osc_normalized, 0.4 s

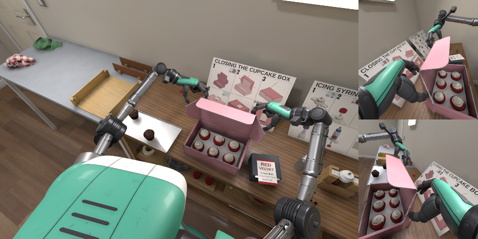R 608 -173 234, -18 45 -88, 61 75 26, 62, tips 15 9 124, 24 86 125, 7 86 125, -10 40 66, -22 39 60. L 607 111 238, -19 -46 -87, -60 75 -26, 63, tips 16 -9 125, 24 -87 126, 6 -86 125, -10 -40 66, -21 -39 60. Base. Camera 32 -150 913, 51 33 -79, 47 -88 -7

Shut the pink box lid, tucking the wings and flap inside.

[-0.077, 0.049, -0.015, 0.205, 0.117, -0.221, -0.09, -0.002, -0.006, 0.004, -0.001, -0.029, 0.000, 0.000, -0.013, 0.003, 0.000, -0.001, 0.002, -0.001, 0.004, -0.002, -0.079, -0.044, -0.014, -0.210, 0.125, 0.213, -0.10, 0.000, 0.003, -0.002, 0.000, 0.026, 0.000, 0.000, 0.009, -0.003, 0.000, 0.000, 0.000, 0.002, 0.002, 0.004, 0.000, 0.000, 0.000]
